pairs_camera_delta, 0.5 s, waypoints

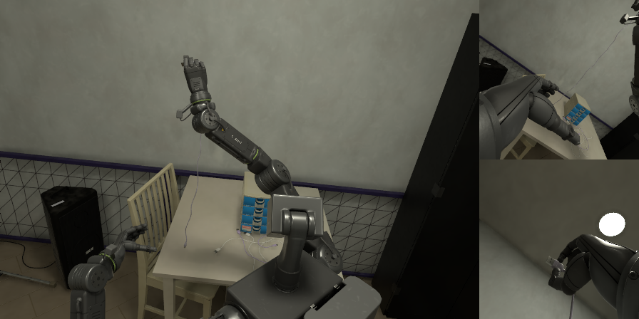R -159 -308 1040, -19 -78 60, -11 -59 -80, 5, tips 15 26 90, 16 49 92, 5 37 54, -9 35 48, -18 35 44. L -269 230 975, 83 0 56, 48 51 -72, 81, tips 13 10 103, 18 -89 104, 3 -90 105, -11 -90 102, -24 -88 86. Camera 1061, 8 -88 -46

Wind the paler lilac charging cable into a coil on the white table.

R: position x=-80 y=+28 z=+28 rotation rx=+10.1 ry=+9.8 rz=-13.1 grip=-5 thumb thumb_x=+0 thumb_y=+4 thumb_z=-2 index index_x=+1 index_y=-5 index_z=-2 middle middle_x=+0 middle_y=+0 middle_z=+1 ring ring_x=+0 ring_y=+0 ring_z=+0 little little_x=+0 little_y=+0 little_z=+0 | L: position x=+0 y=+0 z=+0 rotation rx=+0.0 ry=+0.0 rz=+0.1 thumb thumb_x=+0 thumb_y=+0 thumb_z=+0 index index_x=+0 index_y=+0 index_z=+0 middle middle_x=+0 middle_y=+0 middle_z=+0
